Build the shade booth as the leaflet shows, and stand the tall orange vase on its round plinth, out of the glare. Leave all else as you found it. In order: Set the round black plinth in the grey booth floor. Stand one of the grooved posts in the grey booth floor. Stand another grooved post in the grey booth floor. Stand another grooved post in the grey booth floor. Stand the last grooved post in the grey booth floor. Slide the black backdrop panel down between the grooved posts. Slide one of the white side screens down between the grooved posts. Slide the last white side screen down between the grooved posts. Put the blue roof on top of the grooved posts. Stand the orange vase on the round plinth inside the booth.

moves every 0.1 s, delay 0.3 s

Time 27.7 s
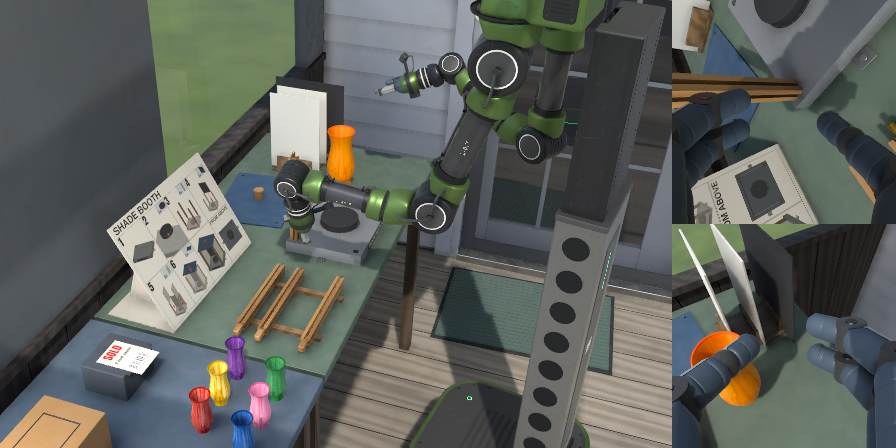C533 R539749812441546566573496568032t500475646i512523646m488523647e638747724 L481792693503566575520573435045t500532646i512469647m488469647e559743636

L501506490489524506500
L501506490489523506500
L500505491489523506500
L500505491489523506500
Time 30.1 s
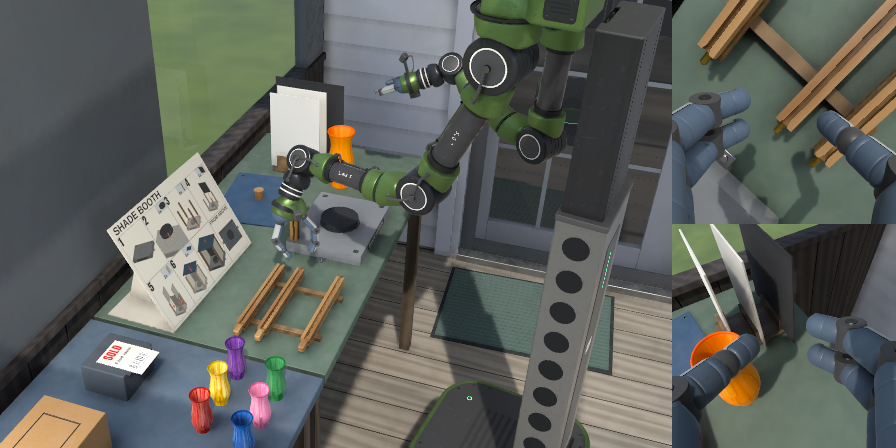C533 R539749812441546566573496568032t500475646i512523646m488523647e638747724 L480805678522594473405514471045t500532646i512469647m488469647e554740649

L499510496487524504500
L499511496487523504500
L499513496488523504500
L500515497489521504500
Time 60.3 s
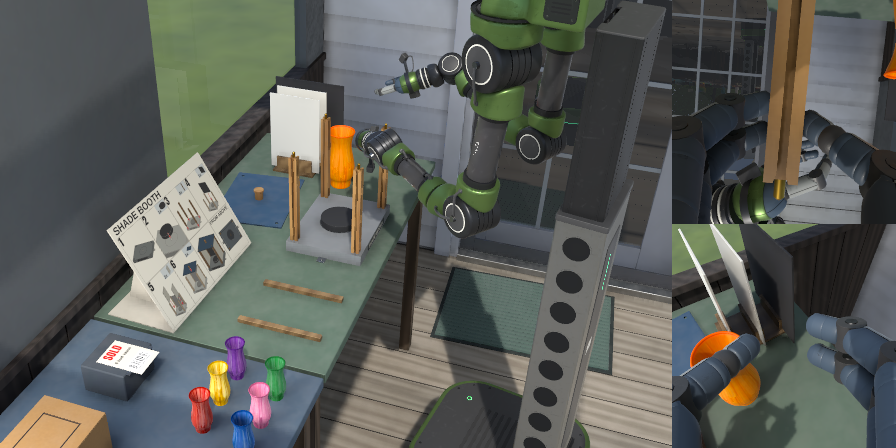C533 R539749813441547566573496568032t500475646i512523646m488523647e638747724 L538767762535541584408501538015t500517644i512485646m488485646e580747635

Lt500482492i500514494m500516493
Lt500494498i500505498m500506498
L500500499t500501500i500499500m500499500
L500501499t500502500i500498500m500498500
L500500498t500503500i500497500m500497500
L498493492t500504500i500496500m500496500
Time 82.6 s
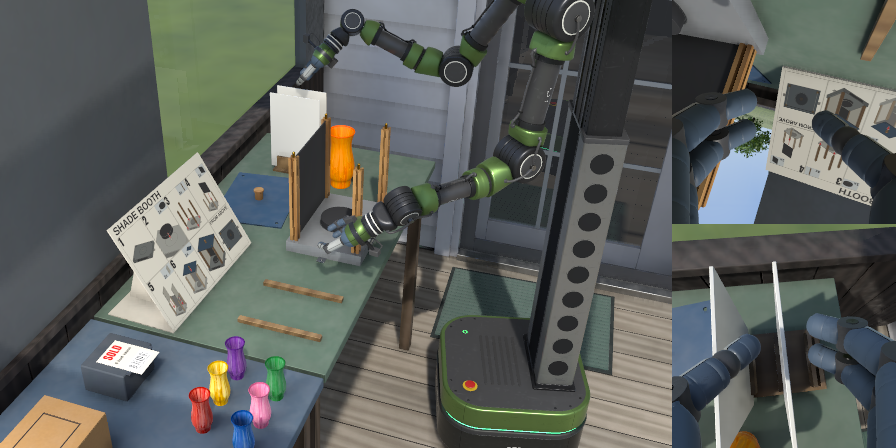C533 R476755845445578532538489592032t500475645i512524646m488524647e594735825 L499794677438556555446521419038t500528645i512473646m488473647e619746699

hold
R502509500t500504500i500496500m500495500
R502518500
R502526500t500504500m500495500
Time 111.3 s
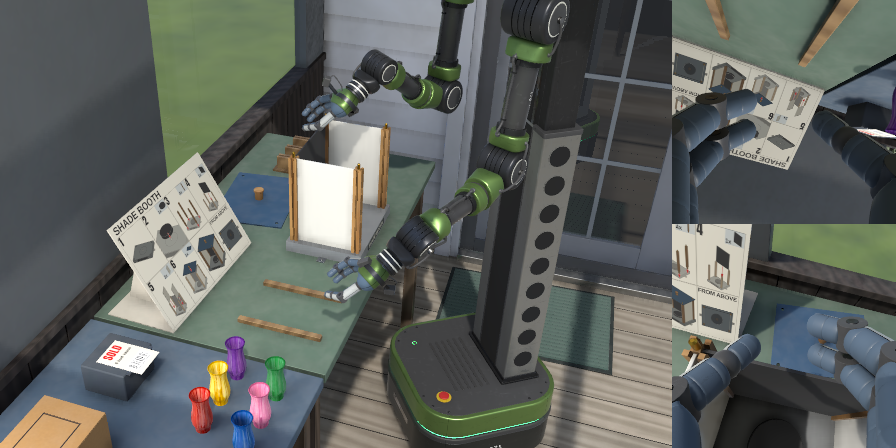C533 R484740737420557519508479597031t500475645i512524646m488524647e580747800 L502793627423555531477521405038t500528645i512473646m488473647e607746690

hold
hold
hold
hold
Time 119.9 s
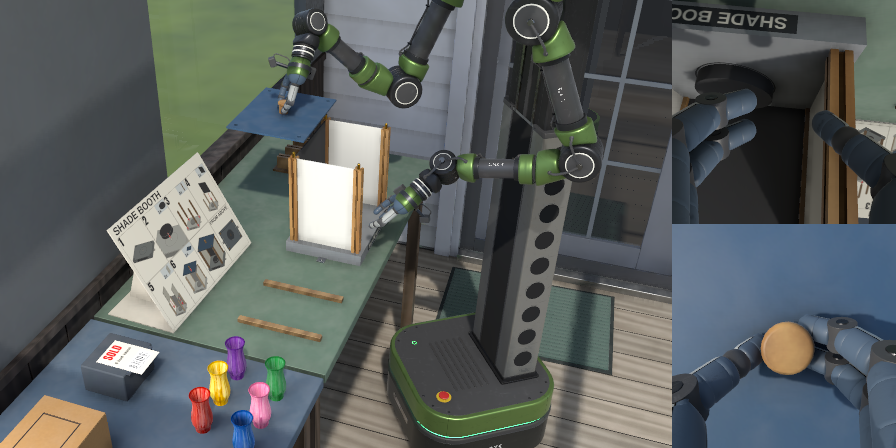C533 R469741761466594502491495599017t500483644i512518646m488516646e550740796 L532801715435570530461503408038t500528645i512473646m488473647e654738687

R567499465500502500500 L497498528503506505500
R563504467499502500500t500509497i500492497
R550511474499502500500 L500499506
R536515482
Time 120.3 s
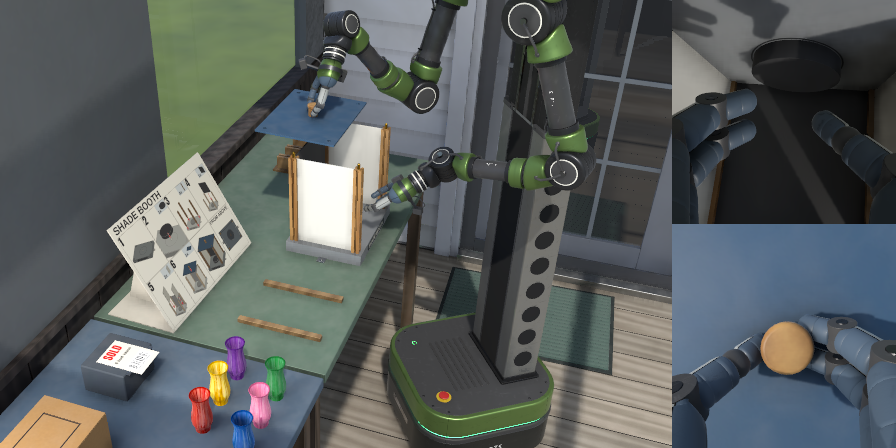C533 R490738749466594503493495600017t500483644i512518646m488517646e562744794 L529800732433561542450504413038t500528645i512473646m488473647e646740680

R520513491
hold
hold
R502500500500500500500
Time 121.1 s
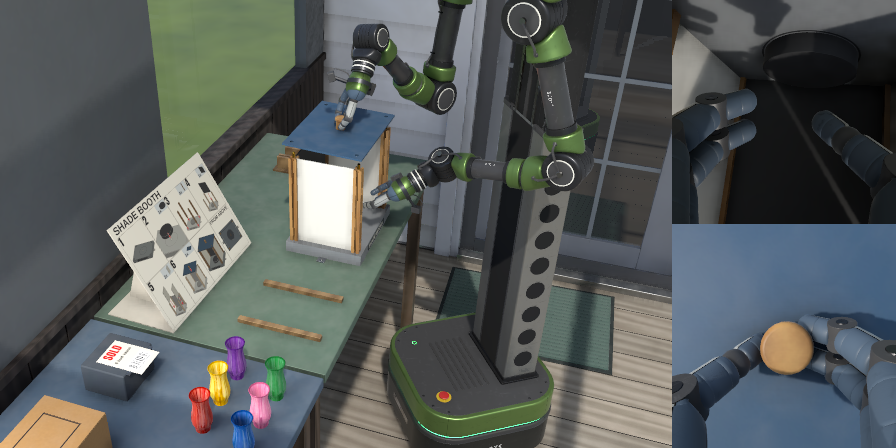C533 R506743741466594503496495600017t500482644i512518646m488517646e575746798 L529800735432560543448503415038t500528645i512473646m488473647e644740680

R502515499
R502513500
R502511500
R502509501
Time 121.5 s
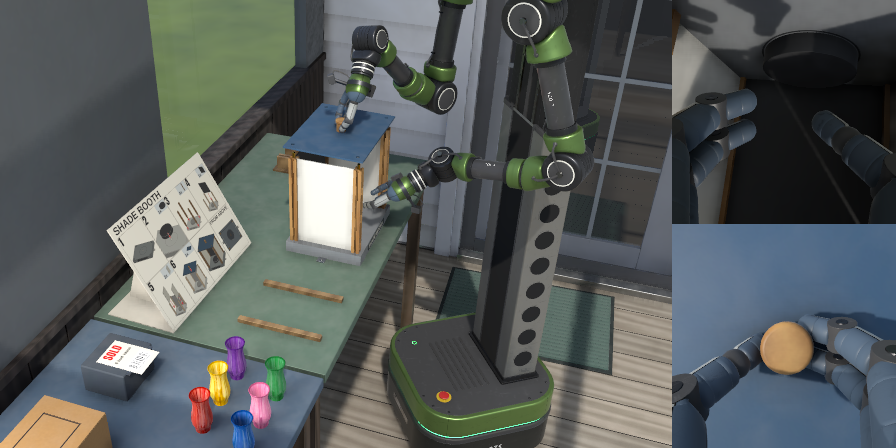C533 R507745740468595502494496600017t500482644i512518646m488517646e575746798 L529800735432560543448503415038t500528645i512473646m488473647e644740680

R501507501
R501503501
hold
hold
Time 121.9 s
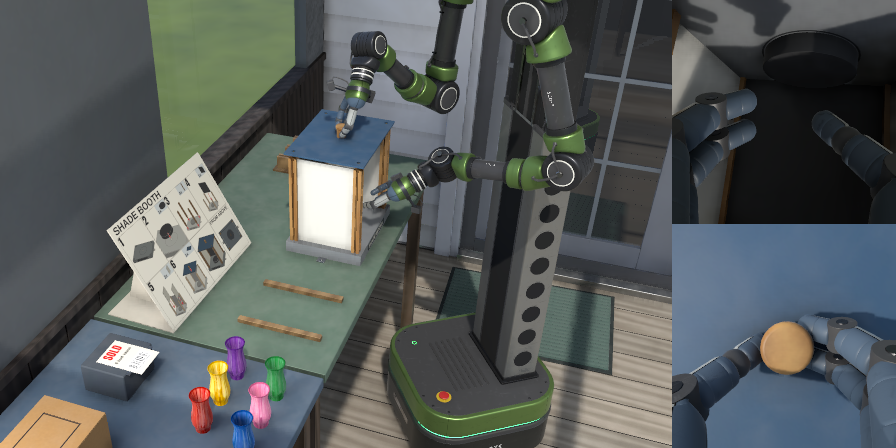C533 R507749740468595502494496600017t500482644i512518646m488517646e577747800 L529800735432560543448503415038t500528645i512473646m488473647e644740680

R501504501
R501508501501500501500
R501511501
R501511501
R500511501t500510497i500490497m500492498
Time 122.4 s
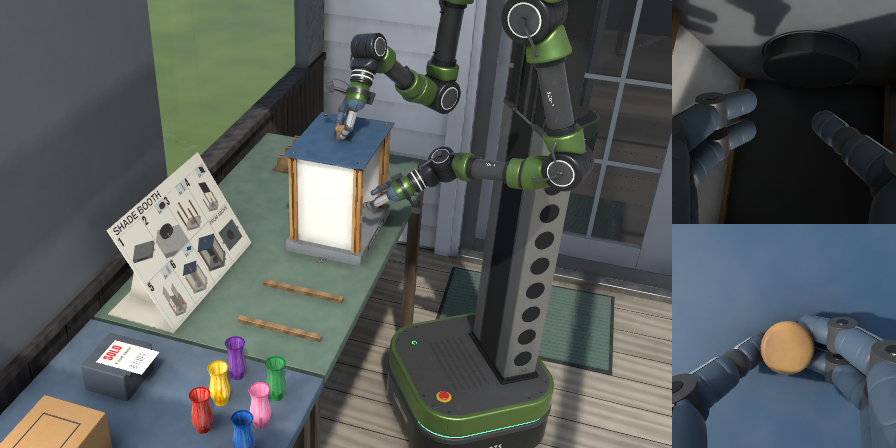C533 R507750740468595502494496600017t500483644i512518646m488517646e578747800 L529800735432560543448503415038t500528645i512473646m488473647e644740680

Rt500512496i500489497m500491498
R500504501t500513495i500489496m500490497
R501500501
R501499501t500512495m500491498
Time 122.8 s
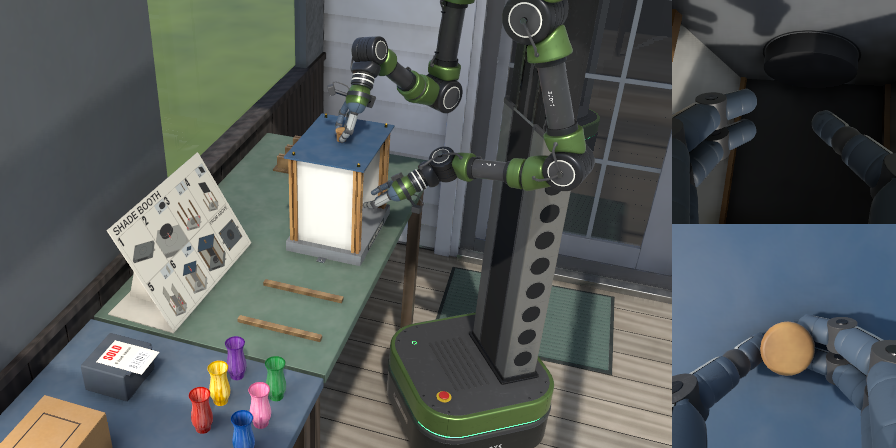C533 R507752740467594502494495600017t500483644i512517646m488517645e579747801 L529800735432560543448503415038t500528645i512473646m488473647e644740680

hold
hold
hold
Rt500509497i500493497m500494498 L512500503501501499500t500504500i500495500m500495500
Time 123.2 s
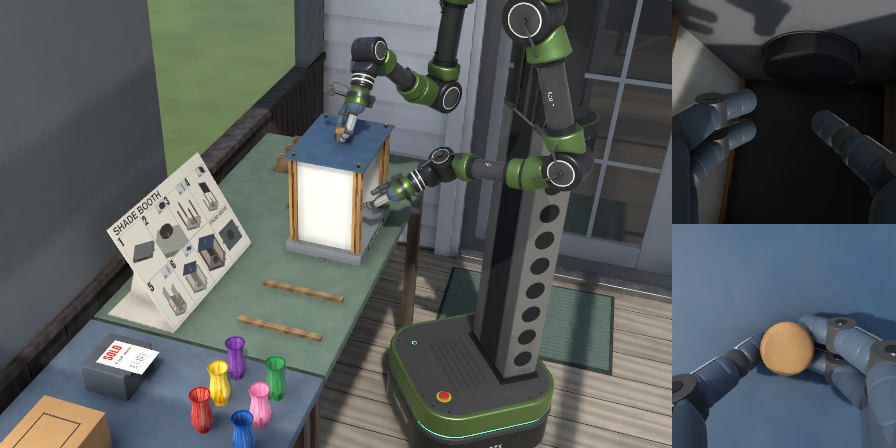C533 R507752740468595503494495600017t500483644i512517646m488516645e579747801 L529800735432560543448503415038t500528645i512473646m488473647e644740680

Rt500503499i500497499m500498499 L524502508t500513500i500487500m500487500
R501498501t500499500i500501500m500501500 L539503518501501497500t500520500i500479500m500479500
R501496500t500498500i500502500m500502500 L548505530501501496500t500525500i500475500m500475500
R503488500t500497500i500503500m500503500 L550505542501500496500t500526500i500474500m500474500
R504478501t500496500i500504500m500504500 L547505552501499495500
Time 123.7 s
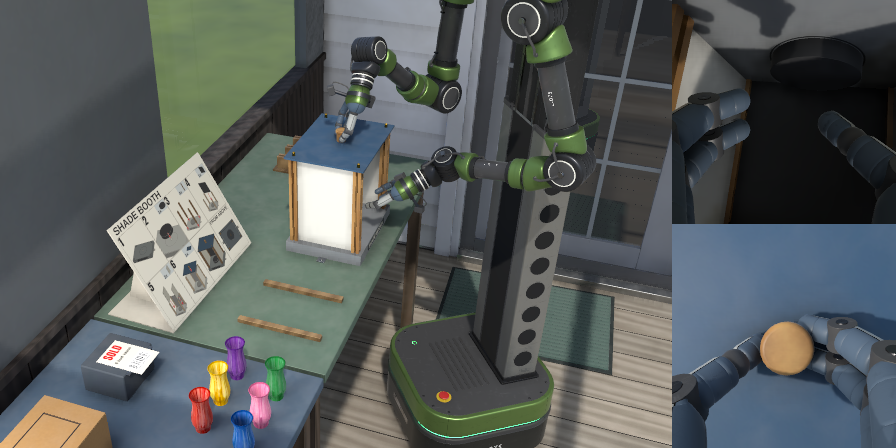C533 R507752740468595503494495600018t500482644i512518646m488517645e579747801 L533800736433560544448505415053t500536646i512466647m488466647e645740678

R501470506499503501500t500488500i500513500m500513500 L542505560501498495500m500490499
R495466514499506502500t500478501i500523500m500521501 L537505566501498495500
R482468526498510503500t500475501i500525500m500526501 L532506570501498495500
R471471538497513504500i500517500m500519500 L525505572
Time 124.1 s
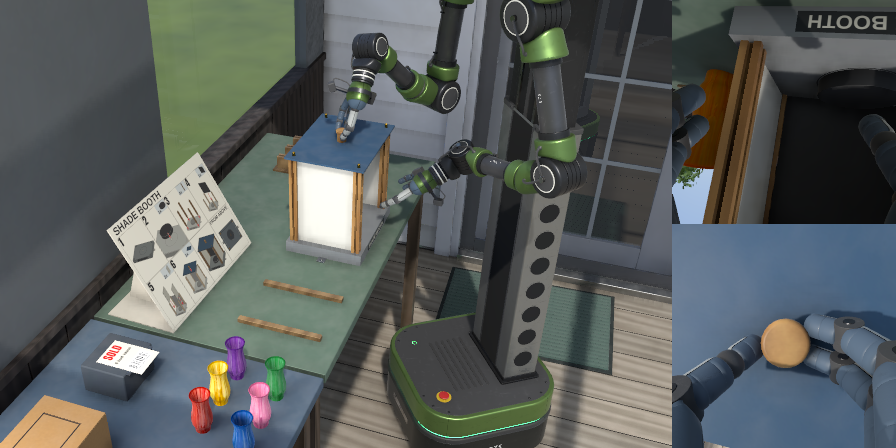C533 R508748740467595503494495600027t500477645i512523646m488521646e578747800 L547802748436562545448508415108t500563646i512438647m488438647e635739668

R462475546496514505500t500491500 L513504572501500498500
R458477550496516505500m500504500 L499502569501501501500
R457476551496516506500 L479500561502503505500
R458474551496517506500 L461498551502505509500
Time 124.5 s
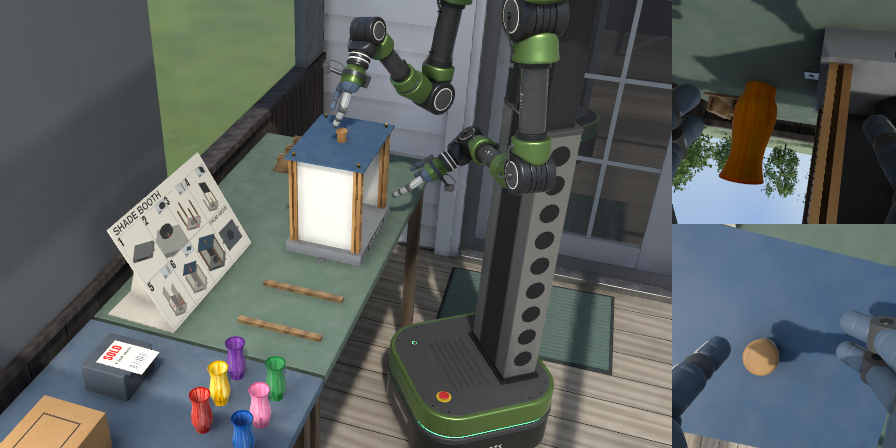C533 R502738748465594504504498600077t500452646i512547647m488546647e573746798 L556804769437564544451511414112t500565646i512437647m488436647e621744677

R460470550496517506500 L446497538502507512500
R461468550496517506500 L438498528502508514500
R461467549496516506500 L434499521502508514500
R461468550497516506500 L436502517502508514500
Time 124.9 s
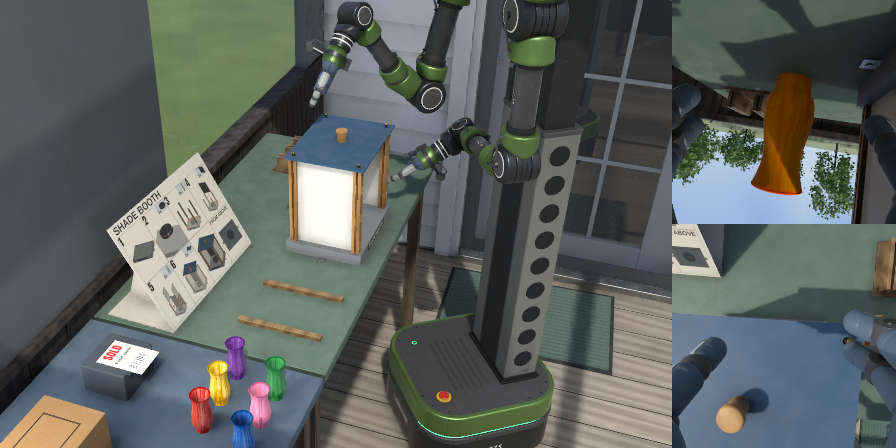C533 R488731764461592505521503598080t500451646i512548646m488548647e567745798 L550804788435560547448509415112t500565646i512437647m488436647e616747695

R462470549497516506500 L447504515502507512500
R464473546497515506500 L461506512501505509500
R470478538497513505500 L477504508
R478483529498510504500
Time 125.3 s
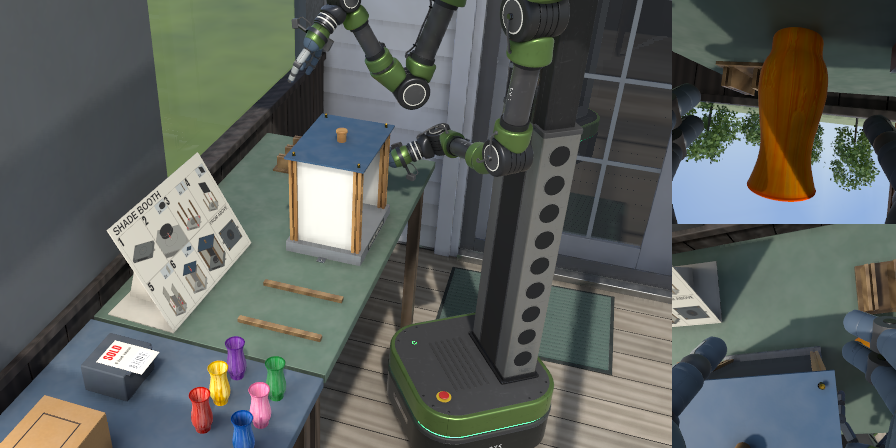C533 R475721779457590508537509592080t500451646i512548646m488548647e557743800 L529804796431549553440503420112t500565646i512437647m488436647e613747705

R488489517 L497500501
R495494508
R499497502500501501500
hold
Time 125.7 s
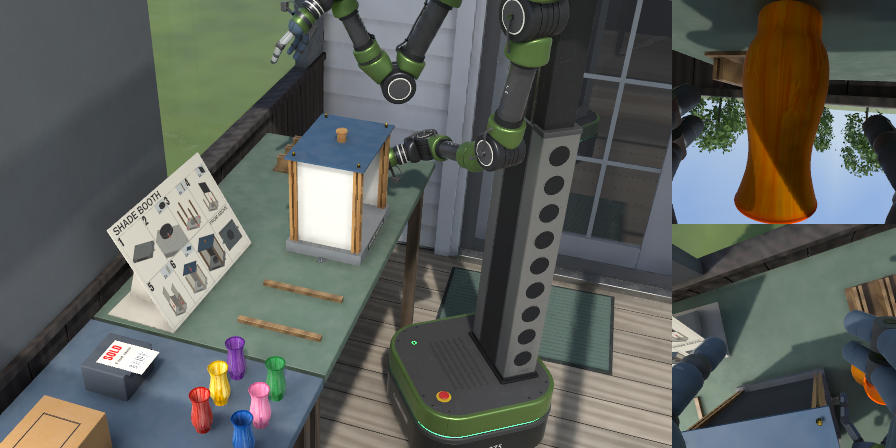C533 R465715791454588511549514586080t500451646i512548646m488548647e548740803 L521805799430545556437500422112t500565646i512437647m488436647e609746711

hold
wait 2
L501499499
R503499498 L501499498
hold
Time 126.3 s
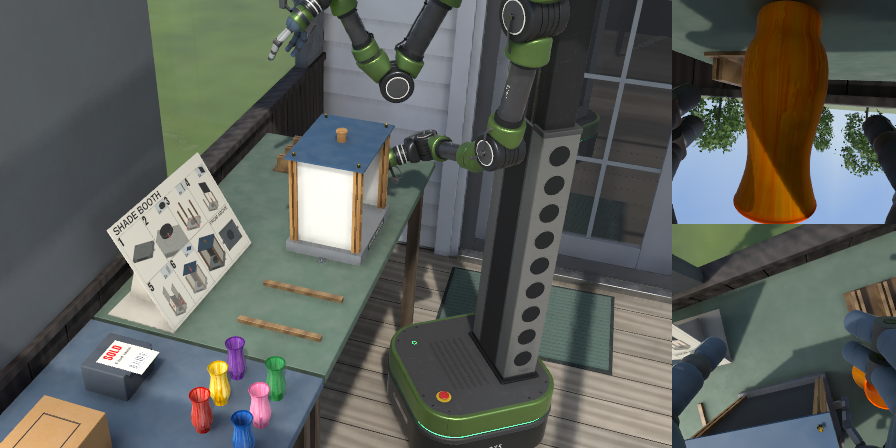C533 R464714792453588512550515585080t500451646i512548646m488548647e547739803 L521805799430545556437500422112t500565646i512437647m488436647e609746711

hold
L501499499
hold
hold
L493505506t500496500i500504500m500505500
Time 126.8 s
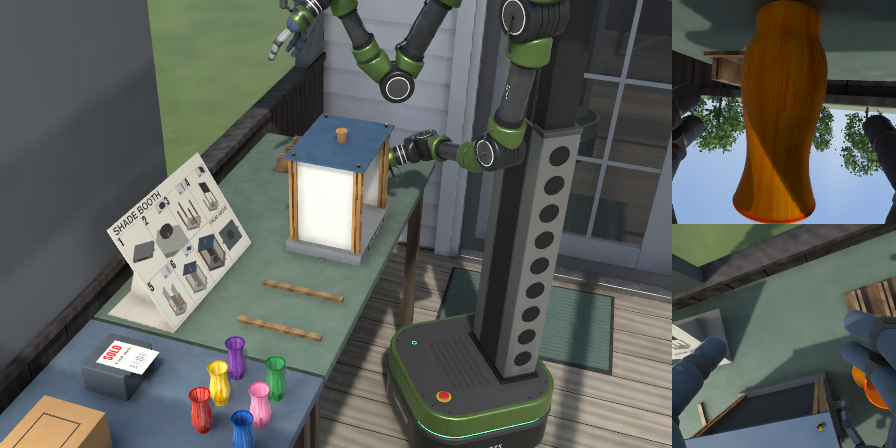C533 R464714792453588512550515585080t500451646i512548646m488548647e547739803 L521805798430545556437500422112t500565646i512437647m488436647e609746711

L485510512
L477515519501501501500t500496500i500504500m500505500
L474517522t500496500i500504500m500505500
L475516522t500496500i500505500m500505500
L478514519500500500500t500496500m500505500
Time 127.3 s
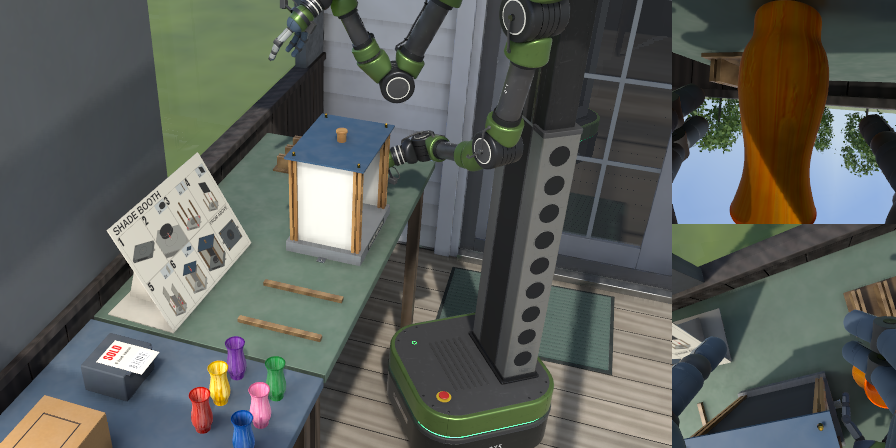C533 R464714792453588512550515585080t500451646i512548646m488548647e547739803 L518807800430544556437500422104t500562646i512440647m488440646e607746713

L484510513t500496500i500505500m500505500
L490506509t500496500i500505500m500506500
L495503504t500496500i500505500m500506500
Lt500496500i500505500m500506500
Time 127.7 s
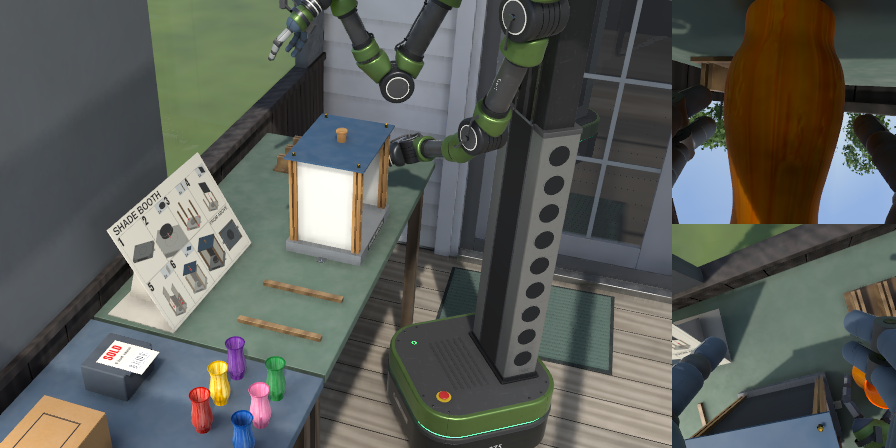C533 R464714792453588512550515585080t500451646i512548646m488548647e547739803 L510812807430544557437500423095t500557646i512445647m488446646e600742725

Lt500496500i500505500m500506500
Lt500496500i500505500m500505500
Lt500496500i500499500m500501500
Lt500496500i500503500m500503500
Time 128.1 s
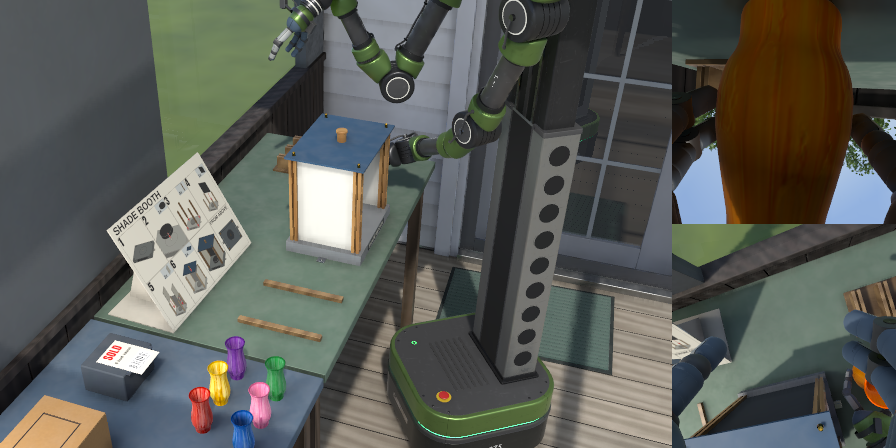C533 R464714792453588512550515585080t500451646i512548646m488548647e547739803 L508813809430544557437500423084t500552646i512450647m488452646e596740730

Lt500485500i500512500m500512500
Lt500474497i500521498m500521498
Lt500471496i500523498m500523497
Lt500470495i500525497m500524497
Lm500525496
hold
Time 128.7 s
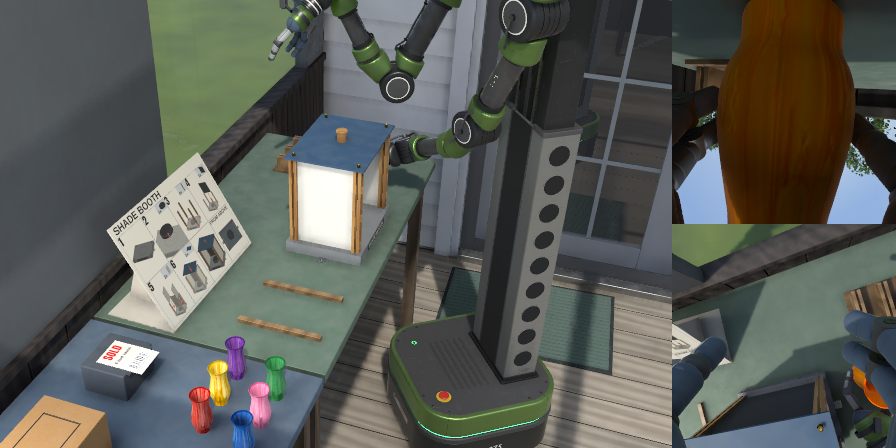C533 R464714792453588512550515585080t500451646i512548646m488548647e547739803 L508813809430544557437500423078t500549646i512453647m488455647e596740730

L501498500
L502490500
L506481499500501500500
L518476495500503500500
L534477489500506500500
L551483482501508500500
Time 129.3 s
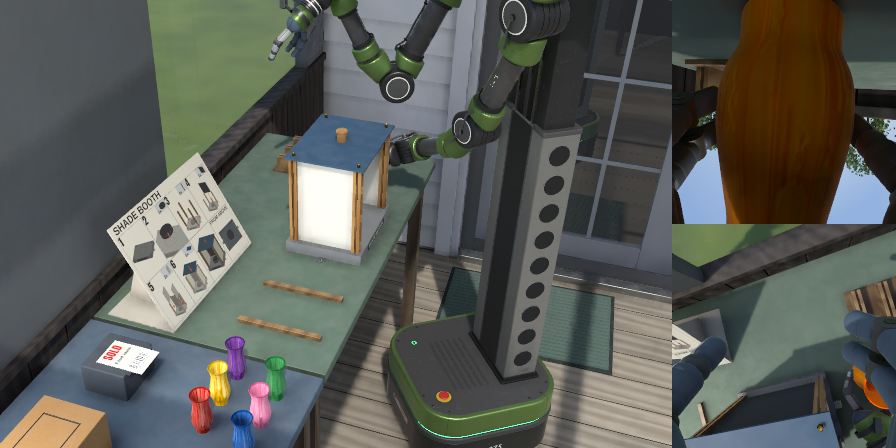C533 R464714792453588512550515585080t500451646i512548646m488548647e547739803 L508813809430544557437500423076t500548645i512453647m488455646e596740730

L563489477501509501500
L569496473501509501500
L571500469501509501500
L569502464501509501500
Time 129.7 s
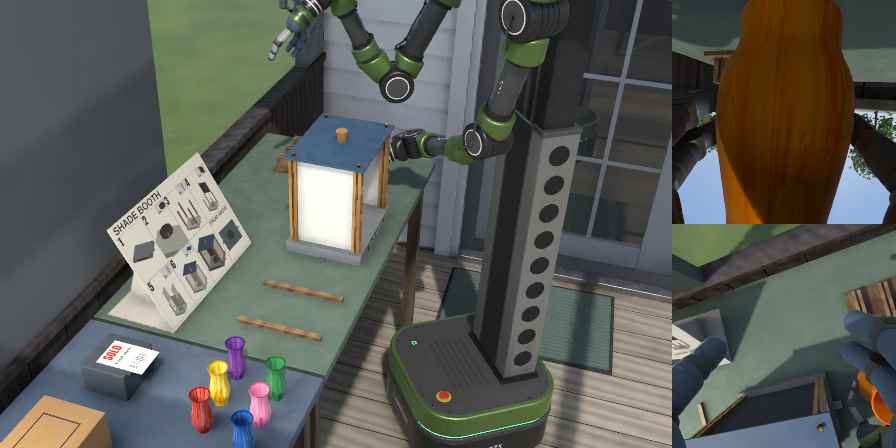C533 R464714792453588512550515585080t500451646i512548646m488548647e547739803 L516807807433545560433500426076t500548645i512453647m488455646e604744719

L566501458501508500500
L559499451500506500500
L552497443
L541493436
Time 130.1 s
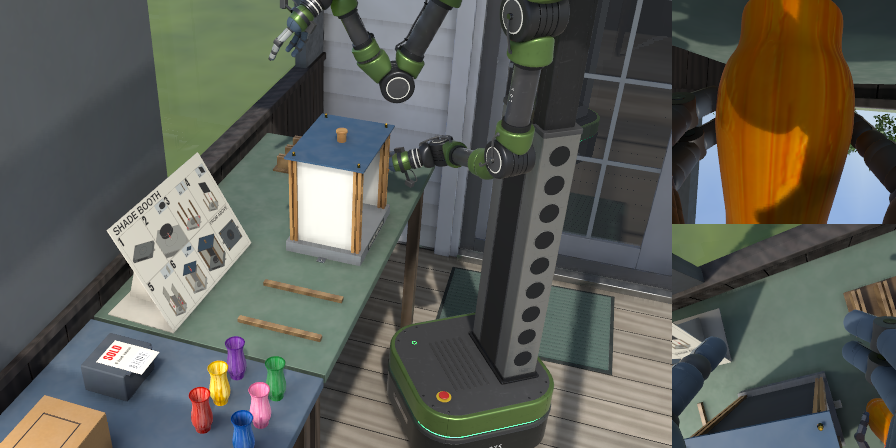C533 R464714792453588512550515585080t500451646i512548646m488548647e547739803 L535806799438544565427500431076t500548645i512453647m488455646e615747700

L531491431500499500500
L517487428501495500500
L506486427501491500500
L493485427500486501500
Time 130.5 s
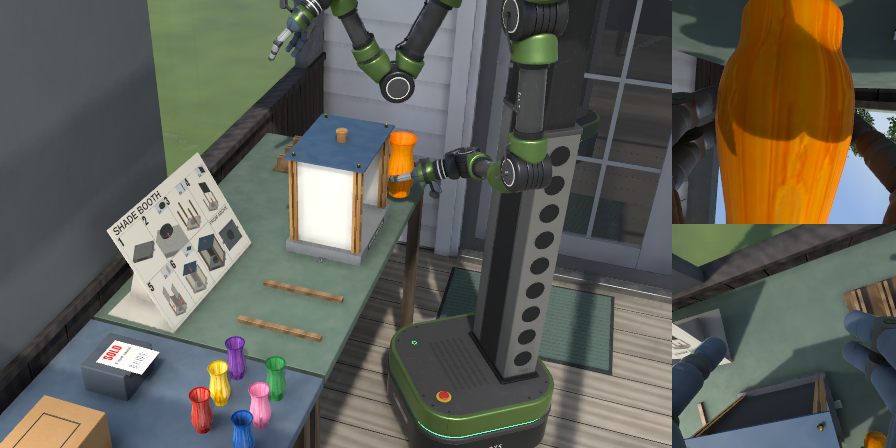C533 R464714792453588512550515585080t500451646i512548646m488548647e547739803 L555806782443544569423500436076t500548645i512453647m488455646e620745679

L483484429500483501500
L474484434500480501500
L469485440500479501500
L471488452500481500500
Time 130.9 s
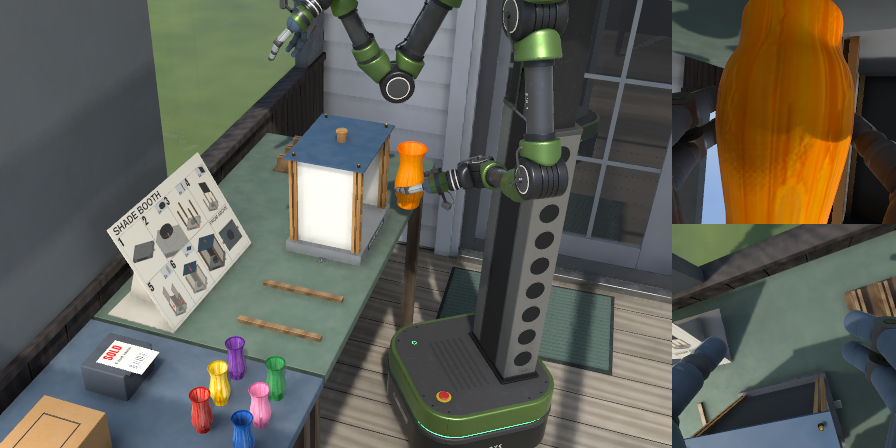C533 R464714792453588512550515585080t500451646i512548646m488548647e547739803 L558802759438544565428501431076t500548645i512453647m488455646e625738661

L477491464500485500500
L486494478500490500500
hold
hold
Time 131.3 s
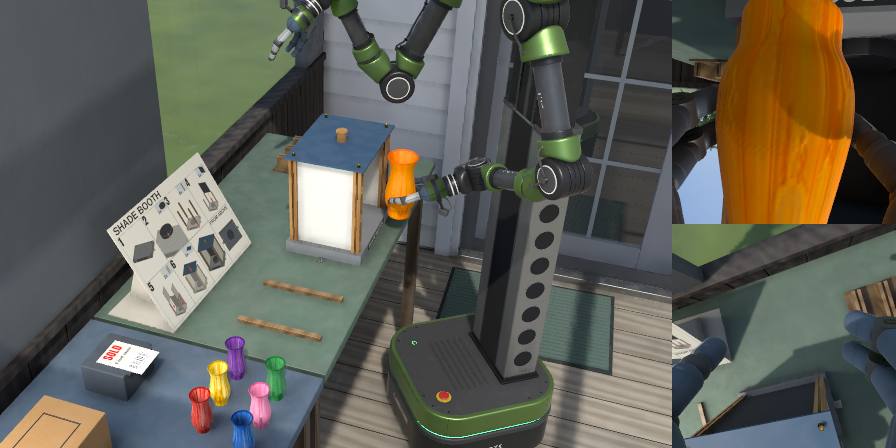C533 R464714792453588512550515585080t500451646i512548646m488548647e547739803 L549798739426544550444500417076t500548645i512453647m488455646e637735658

hold
hold
hold
hold
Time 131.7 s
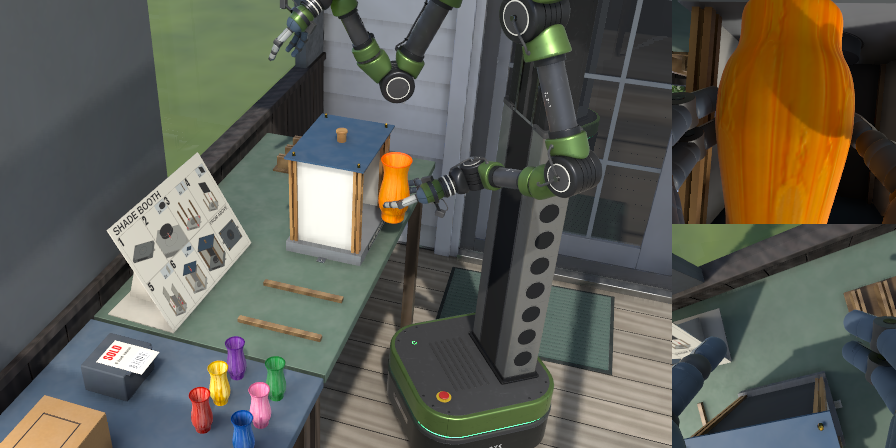C533 R464714792453588512550515585080t500451646i512548646m488548647e547739803 L545797734422544544451500413076t500548645i512453647m488455646e642735660

hold
L501499501
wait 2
L489499503
L476499505
L459499509499500500500
L447499510499500499500
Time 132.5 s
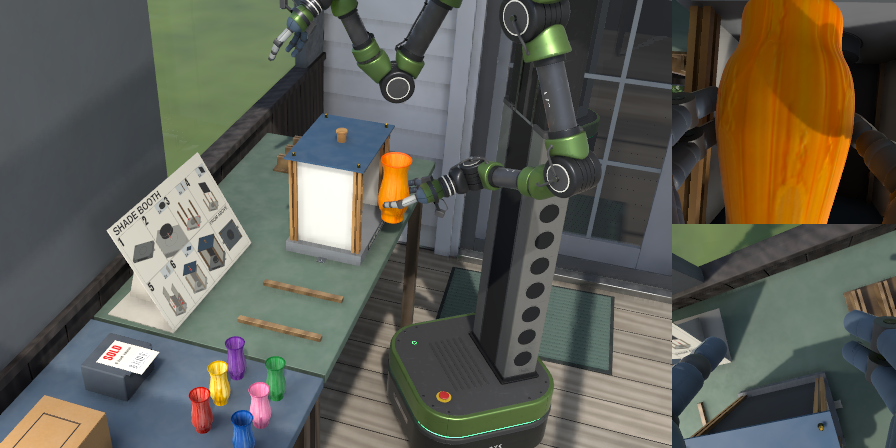C533 R464714792453588512550515585080t500451646i512548646m488548647e547739803 L545797734422544544451500413076t500548645i512453647m488455646e641735660

L438499511
L435499511499500499500
L436500511499500499500
L441503510
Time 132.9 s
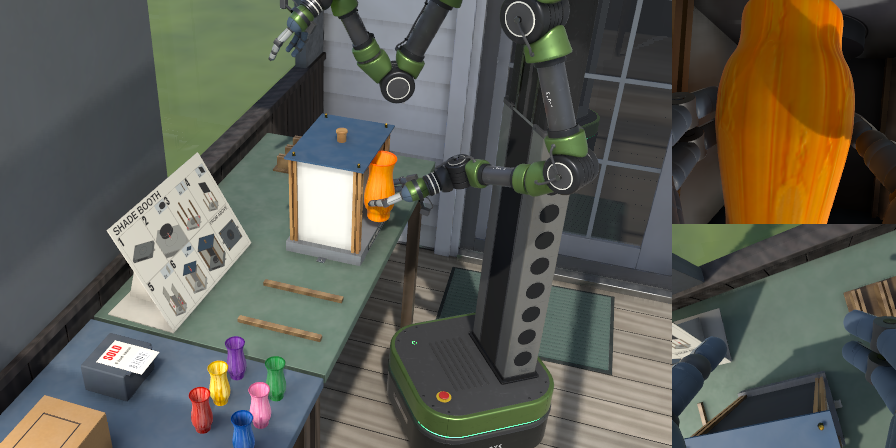C533 R464714792453588512550515585080t500451646i512548646m488548647e547739803 L533797736422545544451500413076t500548645i512453647m488455646e643738671

L455507507
L471510505
L486509503
L495505501
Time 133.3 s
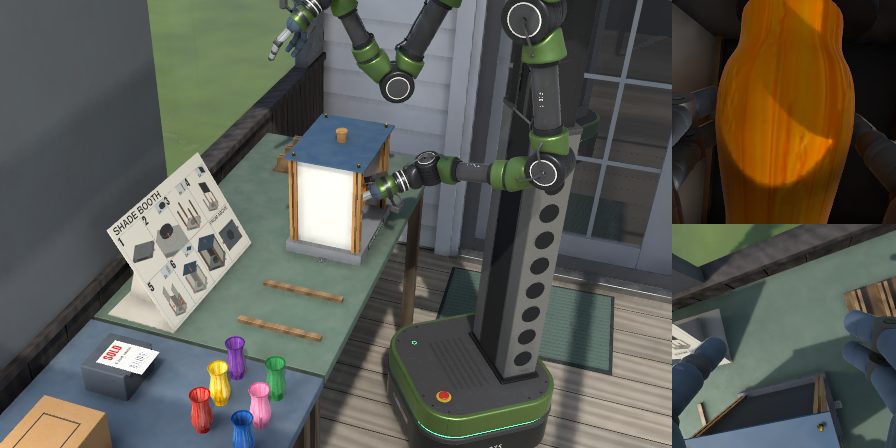C533 R464714792453588512550515585080t500451646i512548646m488548647e547739803 L513798740423546543451500413076t500548645i512453647m488455646e636744686

hold
hold
hold
hold
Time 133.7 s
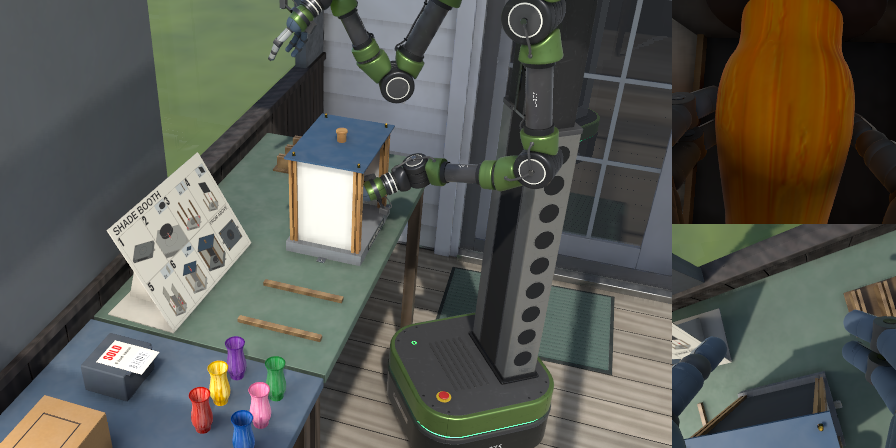C533 R464714792453588512550515585080t500451646i512548646m488548647e547739803 L507800740422546543451500413076t500547645i512453647m488455646e630746691

Lt500485499i500513499m500513499
L502501499t500501500i500501500m500501500
L502500499t500501500i500499500m500499500
L504499498t500502500i500497500m500498500
L510495495t500503500i500497500m500497500
L519490490t500507500i500492500m500491500
L531484484t500515500i500486500m500482500
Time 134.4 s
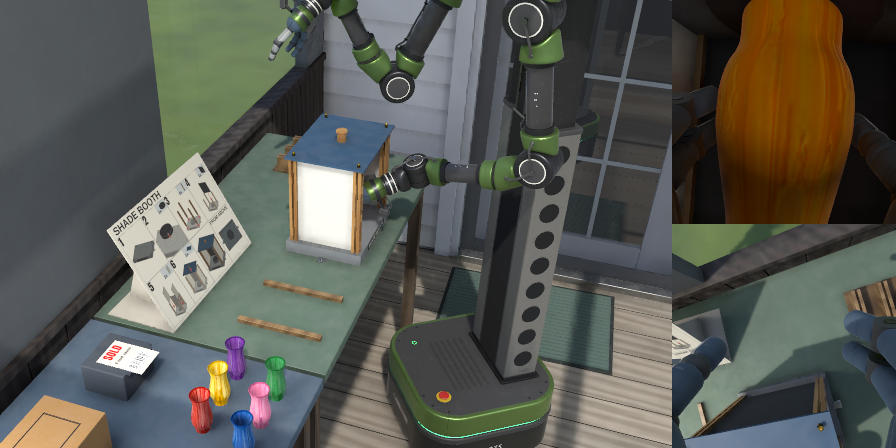C533 R464714792453588512550515585080t500451646i512548646m488548647e547739803 L507800740422546543451500413079t500549645i512452646m488454646e629746691

L542480480500500500500t500512500i500489500m500485500
L552483478t500507500i500494500m500492500
L559488478m500499500
L562493478
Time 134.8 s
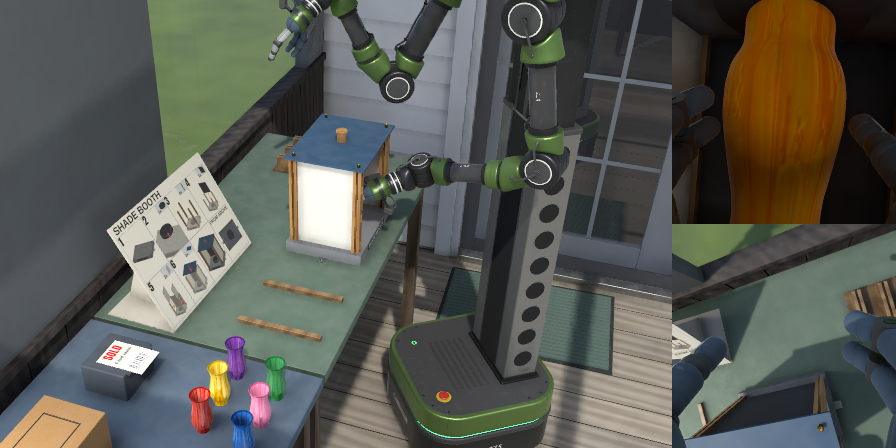C533 R464714792453588512550515585080t500451646i512548646m488548647e547739803 L511798738423546543451500413096t500557645i512443647m488444647e634744688

L563494478
L561494479
L556494480
L546495483
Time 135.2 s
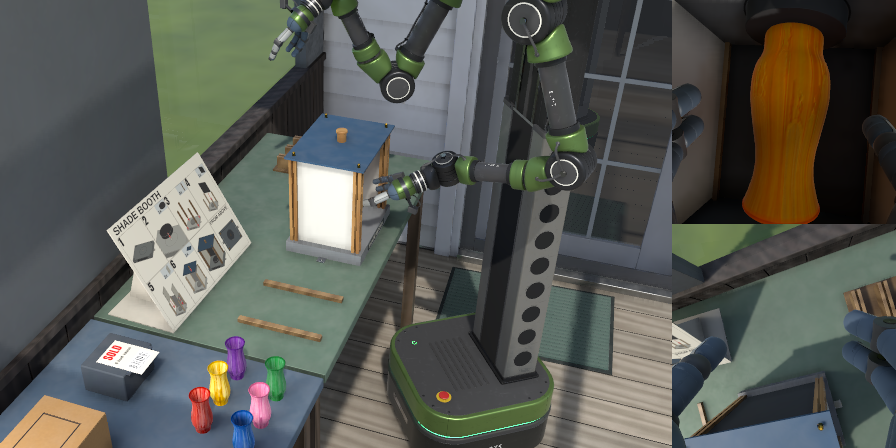C533 R464714792453588512550515585080t500451646i512548646m488548647e547739803 L528794731423547543452500413110t500564645i512437647m488436647e647739677

L534496486
L521497492
hold
hold
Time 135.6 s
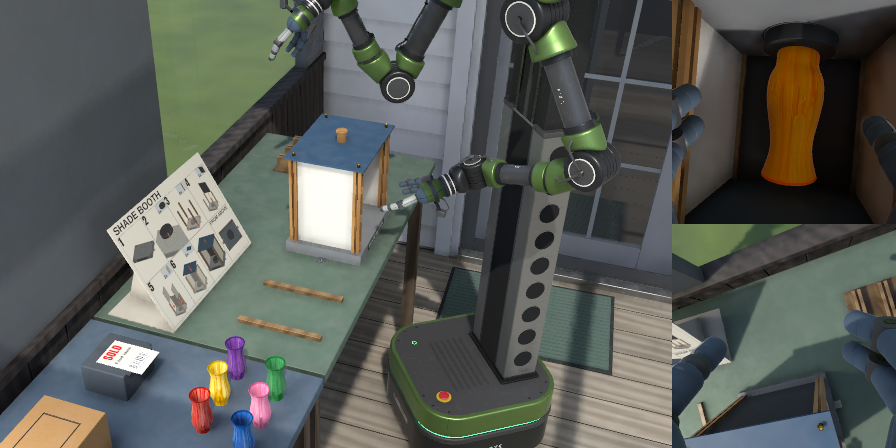C533 R464714792453588512550515585080t500451646i512548646m488548647e547739803 L546792725423547543451500413110t500564645i512437647m488437647e653730661

hold
hold
hold
L501500500
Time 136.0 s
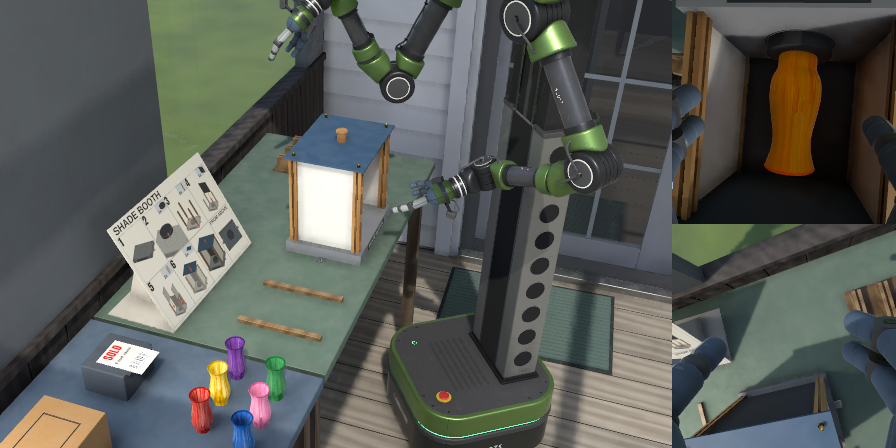C533 R464714792453588512550515585080t500451646i512548646m488548647e547739803 L551792723423546543451500413110t500564645i512437647m488437647e650727653

hold
hold
hold
hold
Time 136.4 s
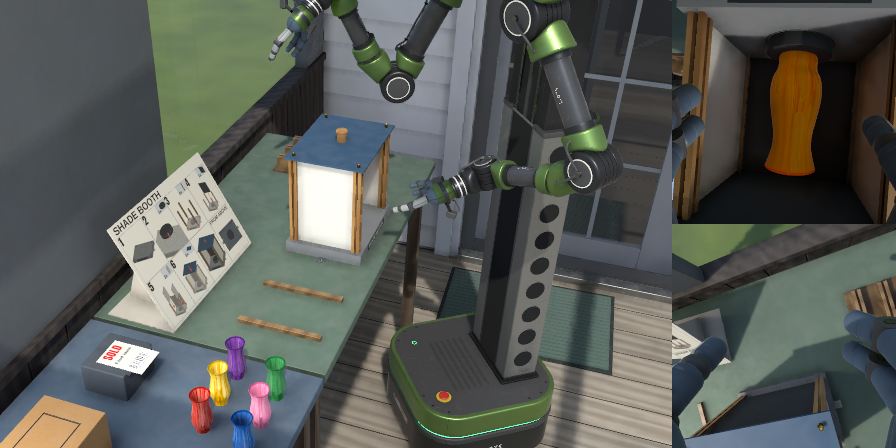C533 R464714792453588512550515585080t500451646i512548646m488548647e547739803 L551792723423546543451500413110t500564645i512437647m488437647e650727653

hold
hold
hold
hold
